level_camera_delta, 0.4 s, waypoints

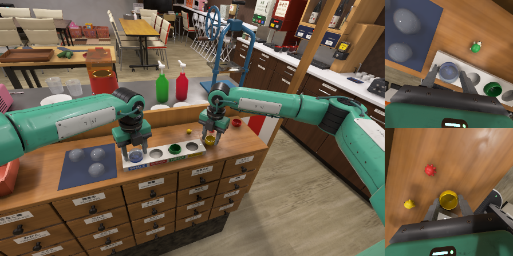R 119 499 575, 0 100 1, 85 1 -52, 47. L -159 483 453, 0 100 1, 81 0 58, 57. Camera 525, 5 61 79, 100 -9 0

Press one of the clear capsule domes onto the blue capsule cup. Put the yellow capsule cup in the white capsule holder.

R487463491500489499497 L501461512500505500501
